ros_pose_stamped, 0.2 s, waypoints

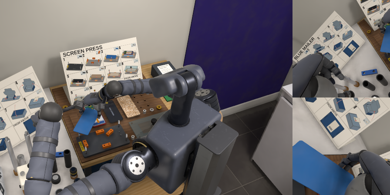R 528 17 105, 5 1 -100, 89 45 5, 69, tips 15 5 124, 24 89 125, 6 89 125, -10 42 56, -22 41 51. L 400 310 321, -1 0 -100, -97 25 1, 14, tips 15 -27 124, 15 -67 125, 6 -43 74, -10 -40 66, -21 -39 60. Base. Camera -383 739 1311, 46 -57 -68, -73 -67 7
right_pose: {position: {x: 0.5279, y: 0.0168, z: 0.1052}, orientation: {x: 0.524, y: 0.851, z: 0.018, w: 0.019}}
right_gripper: {position: 0.0690}
right_thumb: {thumb_x: 0.0153, thumb_y: 0.0049, thumb_z: 0.1245}
right_index: {index_x: 0.0236, index_y: 0.0889, index_z: 0.1254}
right_middle: {middle_x: 0.0064, middle_y: 0.0890, middle_z: 0.1251}
right_ring: {ring_x: -0.0101, ring_y: 0.0417, ring_z: 0.0563}
right_little: {little_x: -0.0217, little_y: 0.0414, little_z: 0.0512}
left_pose: {position: {x: 0.4003, y: 0.3102, z: 0.3209}, orientation: {x: 0.611, y: -0.792, z: -0.001, w: 0.003}}
left_gripper: {position: 0.0137}
left_thumb: {thumb_x: 0.0150, thumb_y: -0.0266, thumb_z: 0.1241}
left_index: {index_x: 0.0150, index_y: -0.0673, index_z: 0.1254}
left_middle: {middle_x: 0.0059, middle_y: -0.0433, middle_z: 0.0737}
left_ring: {ring_x: -0.0101, ring_y: -0.0404, ring_z: 0.0660}
left_little: {little_x: -0.0213, little_y: -0.0388, little_z: 0.0598}
base: {forward: 0.0000, left: 0.0000, turn_left: 0.000}

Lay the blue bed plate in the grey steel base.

right_pose: {position: {x: 0.4795, y: 0.0097, z: 0.1042}, orientation: {x: 0.639, y: 0.768, z: 0.023, w: 0.017}}
right_gripper: {position: 0.0545}
right_thumb: {thumb_x: 0.0161, thumb_y: 0.0218, thumb_z: 0.1239}
right_index: {index_x: 0.0232, index_y: 0.0812, index_z: 0.1258}
right_middle: {middle_x: 0.0063, middle_y: 0.0807, middle_z: 0.1244}
right_ring: {ring_x: -0.0103, ring_y: 0.0419, ring_z: 0.0561}
right_little: {little_x: -0.0211, little_y: 0.0409, little_z: 0.0516}
left_pose: {position: {x: 0.4003, y: 0.3103, z: 0.3209}, orientation: {x: 0.611, y: -0.792, z: -0.001, w: 0.002}}
left_thumb: {thumb_x: 0.0152, thumb_y: -0.0265, thumb_z: 0.1242}
left_index: {index_x: 0.0148, index_y: -0.0670, index_z: 0.1254}
left_middle: {middle_x: 0.0058, middle_y: -0.0432, middle_z: 0.0732}
left_little: {little_x: -0.0205, little_y: -0.0389, little_z: 0.0593}
